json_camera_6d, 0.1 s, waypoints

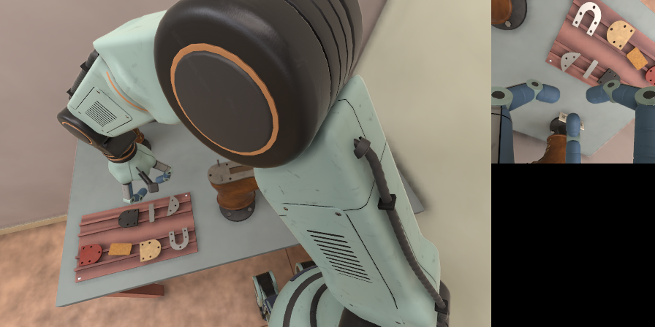R -245 52 602, 1 51 86, -97 21 -12, 34, tips 0 -26 133, 22 13 132, -22 13 133. Base. Head -14 60. Camera 747, 0 -50 -86
{"arm": {"position": [-0.245, 0.052, 0.602], "rotation": [0.244, 0.834, -0.495, -0.970, 0.213, -0.118], "gripper": 0.034, "thumb": [0.000, -0.026, 0.133], "index": [0.022, 0.013, 0.132], "middle": [-0.022, 0.013, 0.133]}, "base": [0.000, 0.000, 0.000], "head": [-0.246, 1.043]}

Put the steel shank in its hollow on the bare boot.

{"arm": {"position": [-0.271, 0.078, 0.637], "rotation": [0.243, 0.839, -0.487, -0.970, 0.210, -0.123], "gripper": 0.035, "thumb": [0.000, -0.025, 0.133], "index": [0.022, 0.013, 0.132], "middle": [-0.022, 0.013, 0.132]}, "base": [0.000, 0.000, 0.000], "head": [-0.251, 1.040]}
